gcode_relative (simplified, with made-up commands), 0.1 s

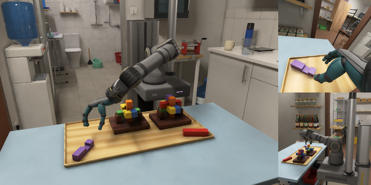R 508 -413 900, 33 -30 -90, -68 -73 -1, 47, tips 13 10 105, 18 69 105, 4 69 106. Base. Camera 1185 -461 1274, -89 29 -35, 31 95 0

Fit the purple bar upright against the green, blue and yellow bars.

G91 G1 X1.7 Y-1.9 Z-6.2 A-0.3 B-0.1 C0.4 S47.0
